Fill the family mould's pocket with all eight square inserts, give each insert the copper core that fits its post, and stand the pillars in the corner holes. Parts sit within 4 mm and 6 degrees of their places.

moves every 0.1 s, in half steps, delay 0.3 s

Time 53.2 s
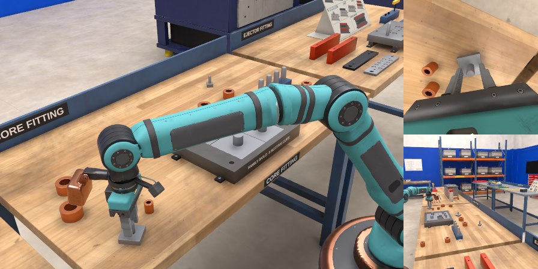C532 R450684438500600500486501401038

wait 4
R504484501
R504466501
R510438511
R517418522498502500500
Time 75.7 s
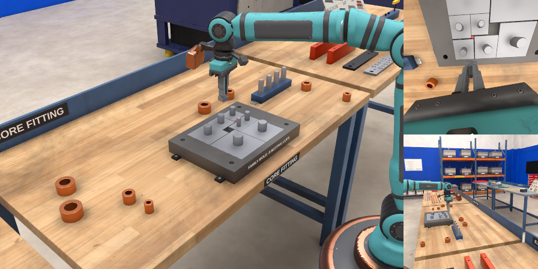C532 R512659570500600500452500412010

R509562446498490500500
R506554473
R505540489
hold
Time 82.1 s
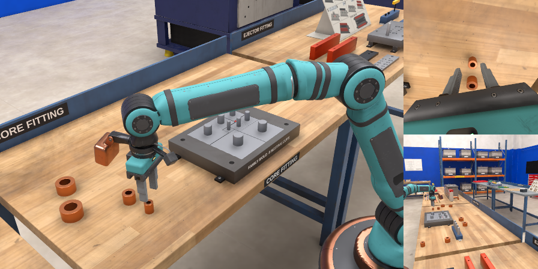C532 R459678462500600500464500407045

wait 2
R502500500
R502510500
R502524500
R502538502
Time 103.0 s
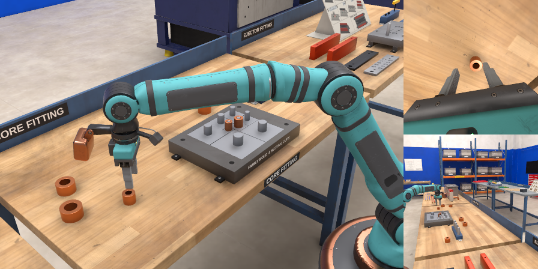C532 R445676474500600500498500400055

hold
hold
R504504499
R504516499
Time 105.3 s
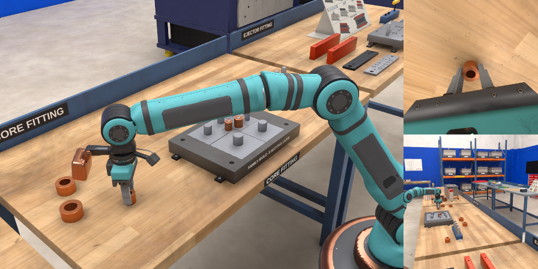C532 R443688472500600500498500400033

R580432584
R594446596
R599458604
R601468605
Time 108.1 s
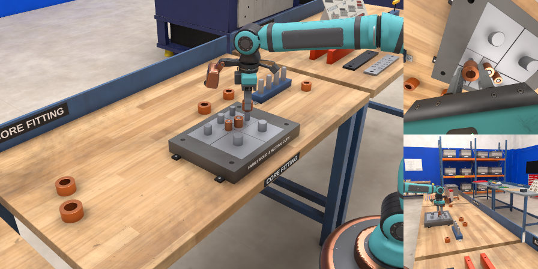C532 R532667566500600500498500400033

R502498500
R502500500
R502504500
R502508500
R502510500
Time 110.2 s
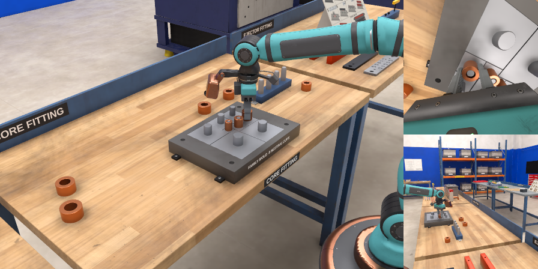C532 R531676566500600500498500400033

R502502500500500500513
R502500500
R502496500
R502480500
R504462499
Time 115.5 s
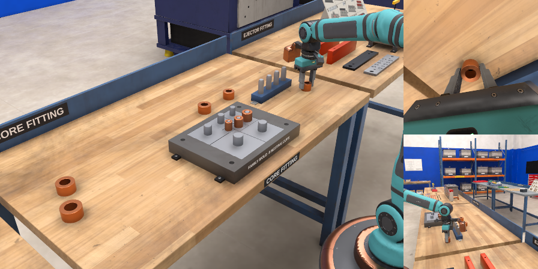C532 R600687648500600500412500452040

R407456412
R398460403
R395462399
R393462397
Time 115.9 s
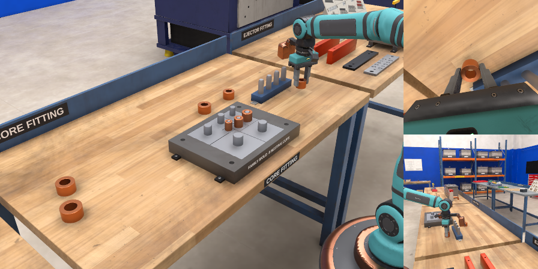C532 R589680638500600500412500452040

R393464397
R393464397
R394464399
R394462399
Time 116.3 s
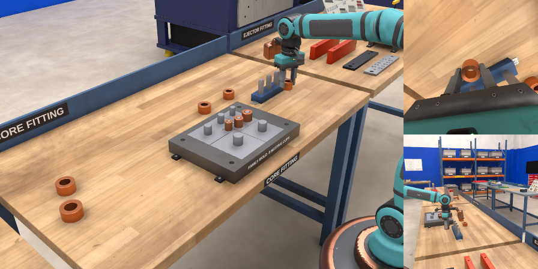C532 R571674622500600501412501452040

R394464399
R393464397
R392464400
R392464400
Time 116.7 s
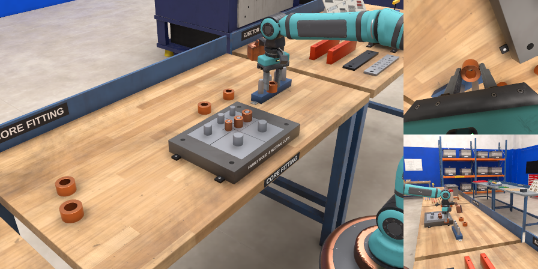C532 R554669606501600501412501452040

R394466399
R398472403
R405480408
R419500424
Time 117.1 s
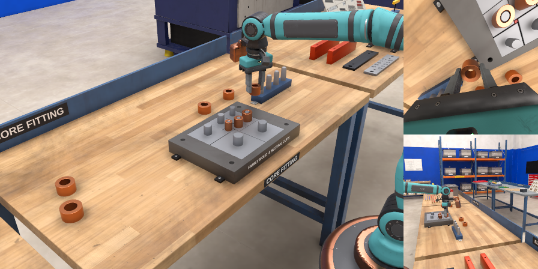C532 R536664590501600501412501452040

R440516442
R463526465
R484526484
R495516495
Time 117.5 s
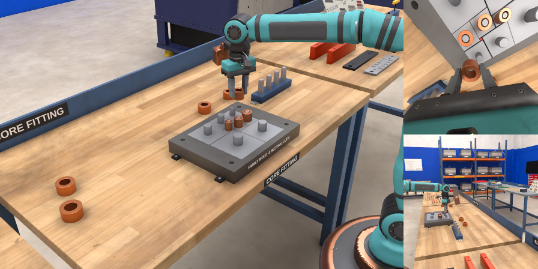C532 R522663577500600501412501452040

hold
hold
hold
R502498500
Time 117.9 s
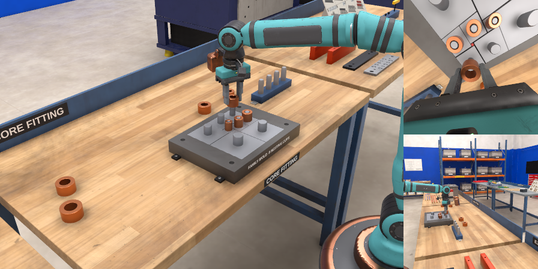C532 R520667575500600500412500452040

R502500500
R502504500
R502506500
R504508499
R504508499
R502508500
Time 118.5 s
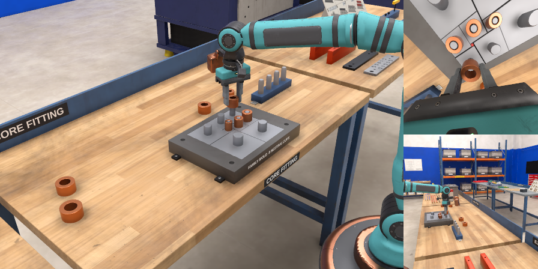C532 R520668575500600500412500452040

R502510500
R502510500
R502510500
R502510500
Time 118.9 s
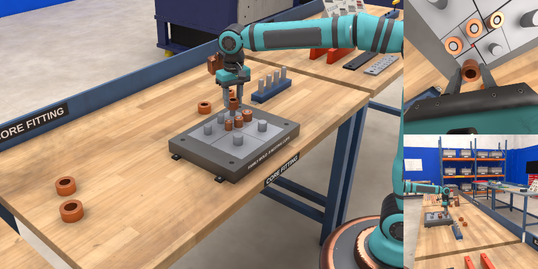C532 R520670575500600500412500452040

R502510500
R502510500
R502510500
R502510500
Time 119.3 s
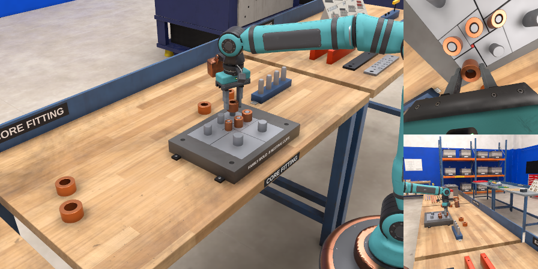C532 R520672575500600500412500452040

R502510500
R502510500
R502510500
R504510499
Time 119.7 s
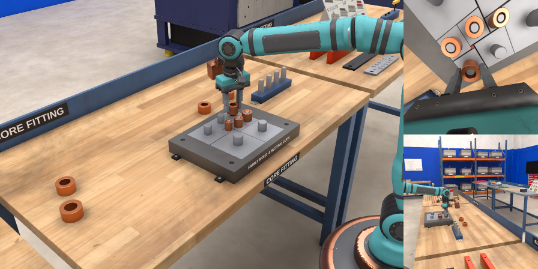C532 R520675575500600500412500452040

hold
hold
hold
R502502500500500500510
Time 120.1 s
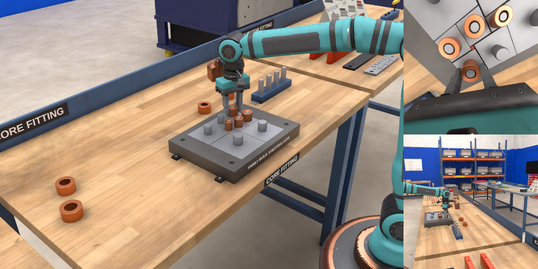C532 R520676575500600500412500452040

hold
R502496500
R504480499
R504462499
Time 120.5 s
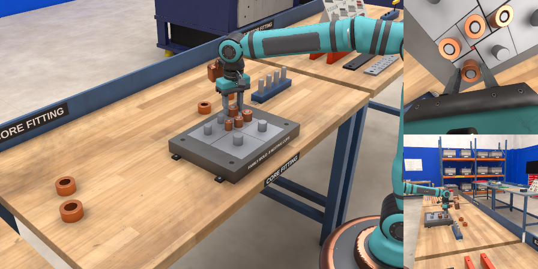C532 R520677575500600500412500452050

R503438508500498500500
R501424524500496500515
R500438563500490500500
R500468603500482500500
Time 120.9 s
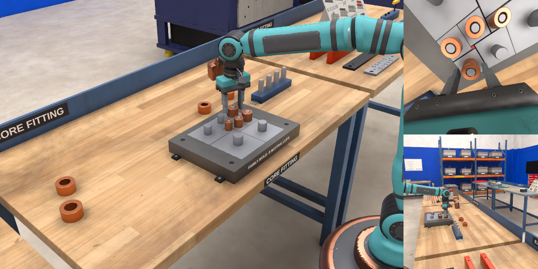C532 R520672575500600500412500452050

R500500631500478500500
R499520643500474500500
R500528645500474500500
R500532645500474500500
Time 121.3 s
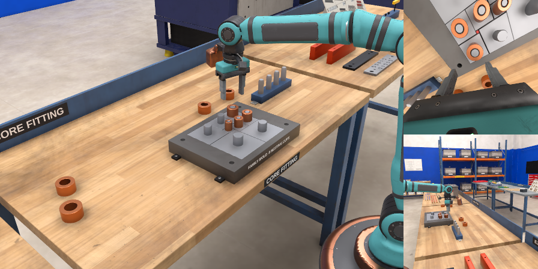C532 R520665589500600500417500445065

R499534643502476500500
R500534637502476502500
R500532621502480502500
R501528599500482500500
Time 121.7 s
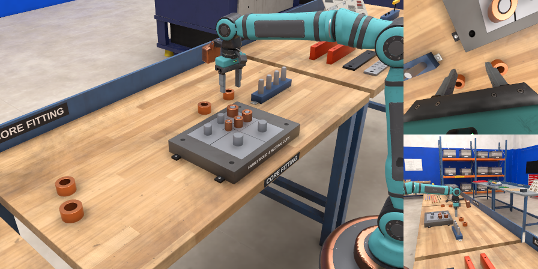C532 R519671612500600499425500433065

R501528566
R501528536502494500500
R502520514
R503510504
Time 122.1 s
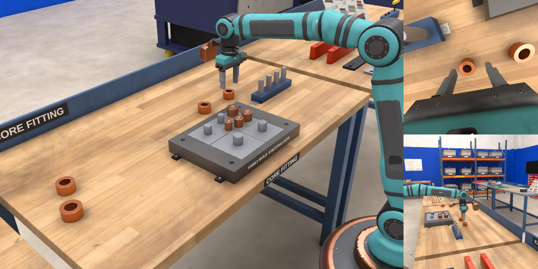C532 R519676630500600499433500426065

hold
hold
hold
R502500498
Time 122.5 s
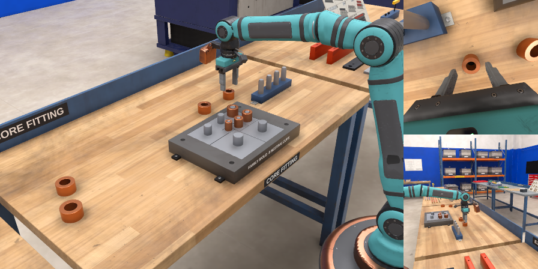C532 R519679632500600500434500425065

R500510498
R500524498
R500538498
R500544500
R502538498
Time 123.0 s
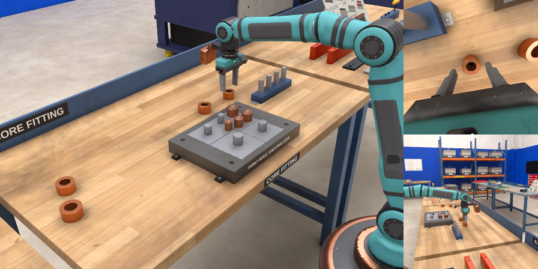C532 R519680632500600500434500425065

R502526500500500500460
R502512498500500500460
R502504498500500500460
R502504498500500500490
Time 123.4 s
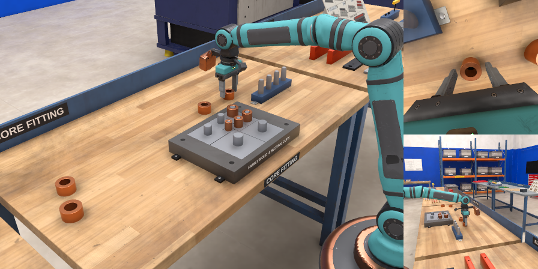C532 R519687632500600500434500425051

R502504498500500500490
R502504498500500500490
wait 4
R502490498
R501474492
R499450476
R496430452
R492420424
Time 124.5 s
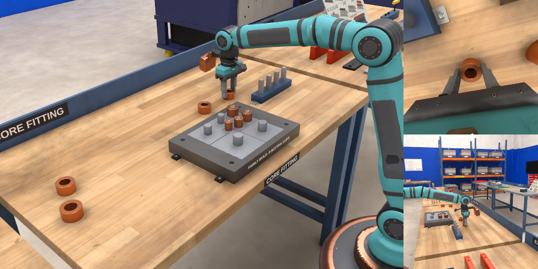C532 R519687632500600500434500425046

R489424401
R486432383
R485440375
R484446371
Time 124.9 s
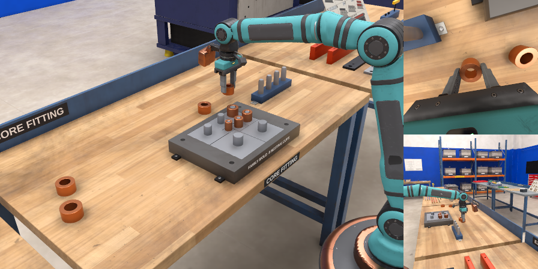C532 R517676622500600500434500425046

R484450371
R484450369
R484452369
R486454369
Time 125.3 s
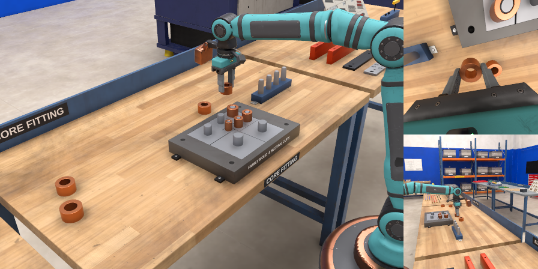C532 R515667601500600501434501425046

R486462369
R485476373
R486492381
R489516407
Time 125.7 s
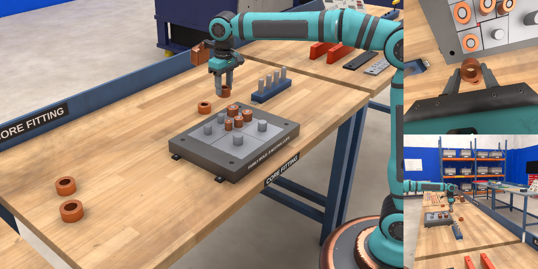C532 R512660580500600501434501425046

R493534436
R499540466
R500532486
R503518495
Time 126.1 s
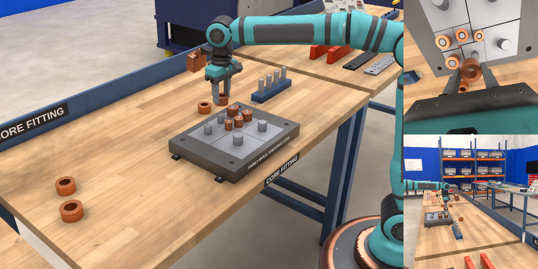C532 R509662564500600501434501425046

hold
hold
hold
hold
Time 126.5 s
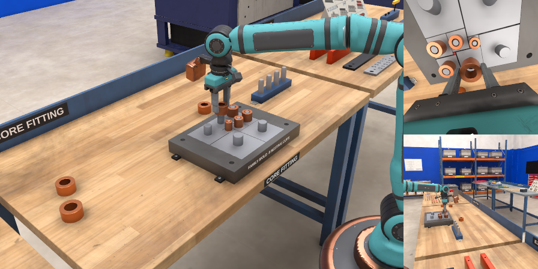C532 R509667562500600500433500425046

R502498502
R502500502
R502504502
R502508500
R502510500
R502510500
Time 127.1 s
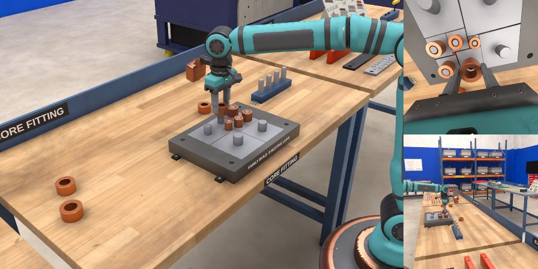C532 R509667562500600500434500425046

R502510500
R502508500
R502508500
R502508500
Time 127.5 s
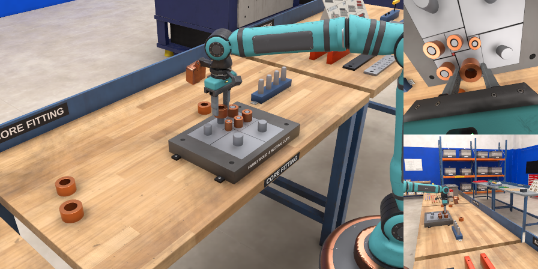C532 R509670562500600500434500425046

R504510499
R504510499
R504510499
R502510502
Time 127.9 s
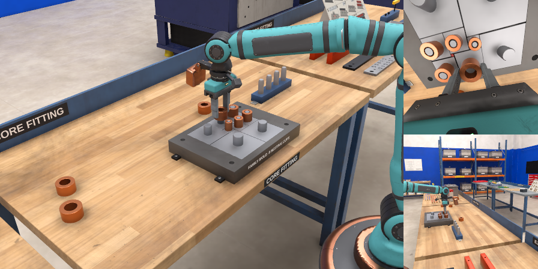C532 R509672562500600500434500425046

R502510502
R502510502
R502508500
R502508500
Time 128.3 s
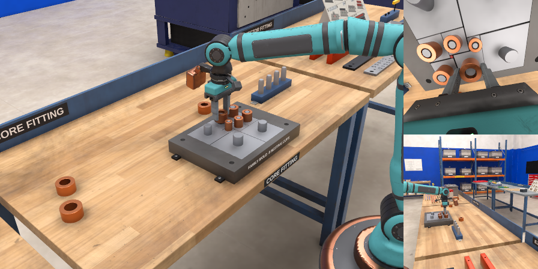C532 R509674562500600500434500425046

hold
hold
hold
R504500499500500500510
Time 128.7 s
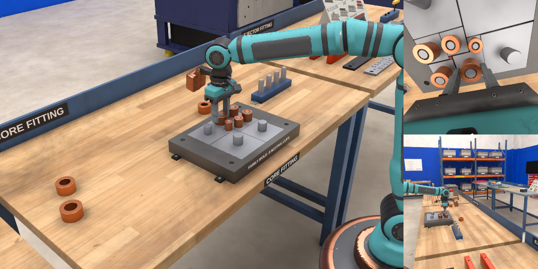C532 R509676562500600500434500425046

R502500500
R502492500
R502476500
R502456502
R501436506
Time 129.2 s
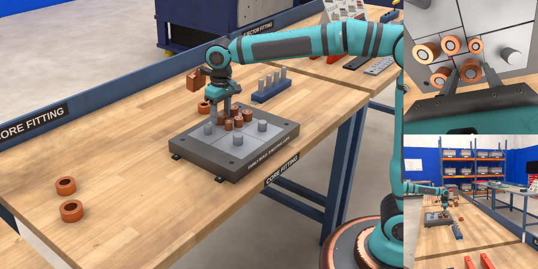C532 R509676562500600500434500425056

R494434529500500500515
R480448563
R470474595
R463494612
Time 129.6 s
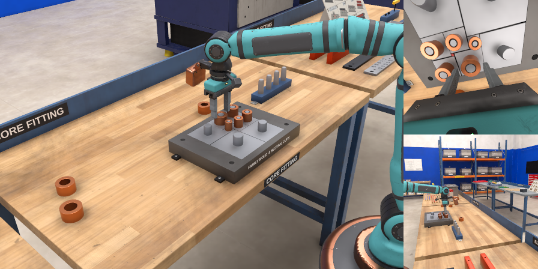C532 R509668563500600500434500425057

R462506618
R462512618500498502500
R463520616
R465528612
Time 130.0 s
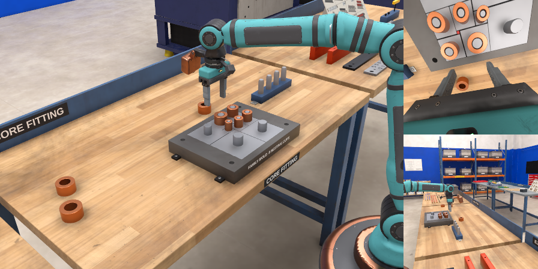C532 R503666579501600500434500425071

R470540595
R477550572
R488550544
R495542523
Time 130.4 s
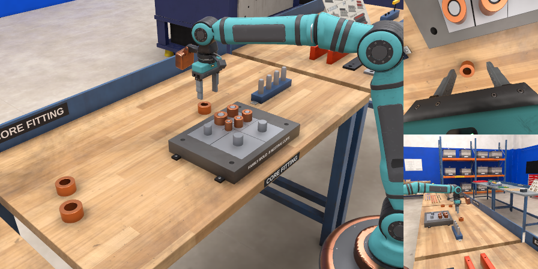C532 R497670597500600500434500425071

R499528508
hold
hold
hold
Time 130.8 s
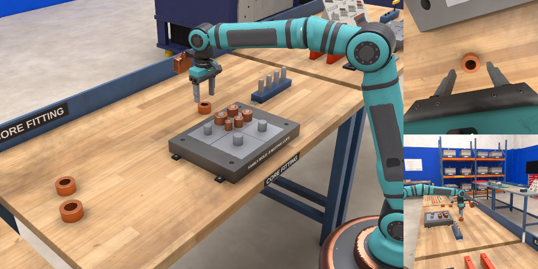C532 R495678603500600500434500425071

hold
R502500500
R502512500
R504526499
R504540499
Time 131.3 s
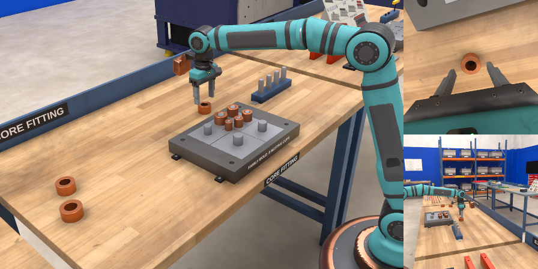C532 R495679603500600500434500425071

R502544500
R502538500
R502528500500500500460
R502514500500500500460
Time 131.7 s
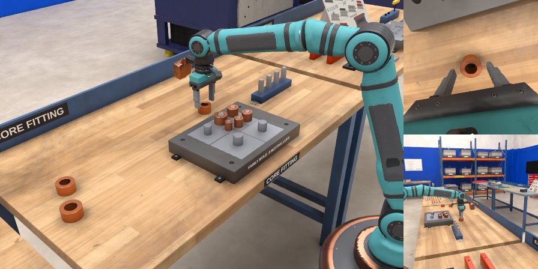C532 R495684603500600500434500425071

R502506500500500500460
R502504500500500500490
R502504500500500500490
R502504500500500500490
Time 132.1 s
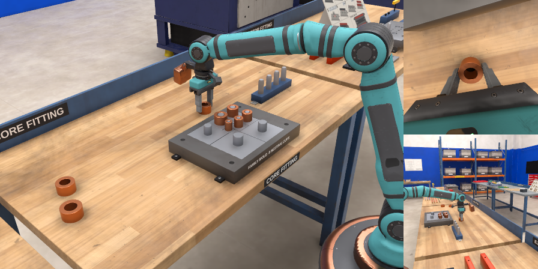C532 R495687603500600500434500425050

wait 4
R504488497
R503472494
R504444481
R505420463
R507406434
R508406410
R509414390
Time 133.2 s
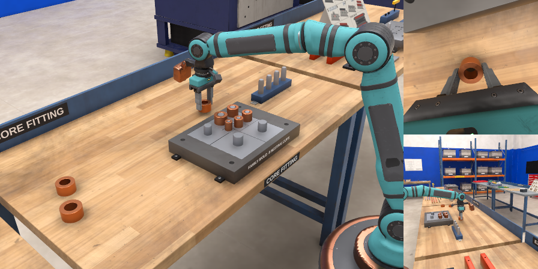C532 R495681601500600500434500425050

R508426378
R509438372
R510446367
R512452365
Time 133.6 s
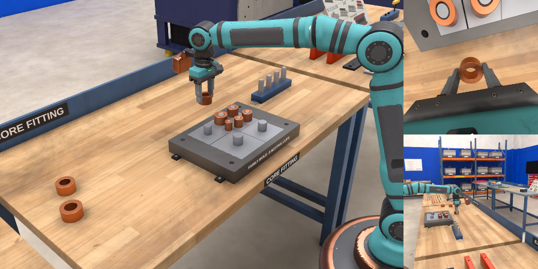C532 R496668585500600500434500425050

R512458363
R510474367
R509492376
R507516404
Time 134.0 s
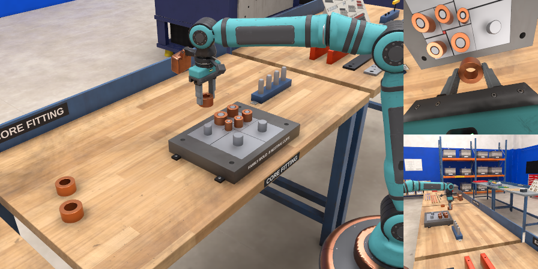C532 R497660563500600501434500425050

R507534434
R505540465
R504534485
R503518495
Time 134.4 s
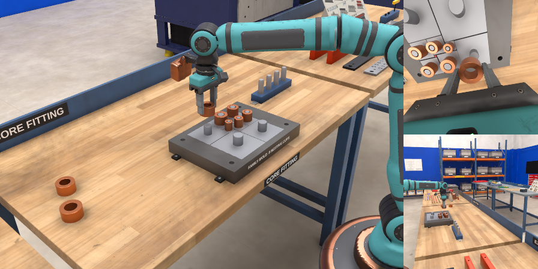C532 R498662546500600500434500425050

hold
hold
hold
hold
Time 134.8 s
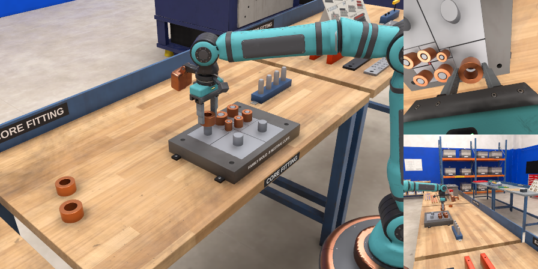C532 R498667544500600500434500425050

R502496500
R502500500
R502502500
R502506500
R504506499
R504508499
